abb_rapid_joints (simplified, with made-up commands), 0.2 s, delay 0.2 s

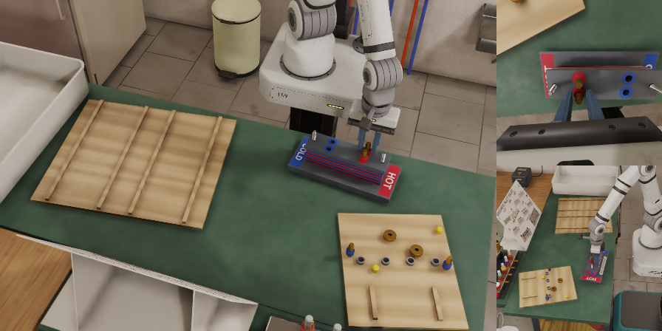R joints -36 16 128 0 36 38, 380 234 104, 1 0 -100, -3 -100 0, 23. Torso joints 536. Base. Camera 1456 284 1156, -64 -22 -74, -32 95 0
MoveAbsJ [-36.2,15.6,127.8,-0.1,36.3,37.9], v10, fine, tool0;
g_MoveTo 22.9;
Set_torso [536.3];
Set_base [0.0,0.0,0.0];

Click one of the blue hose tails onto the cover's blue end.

MoveAbsJ [-35.7,13.6,125.7,-0.1,40.3,37.4], v100, fine, tool0;
Set_base [-0.1,0.0,0.0];
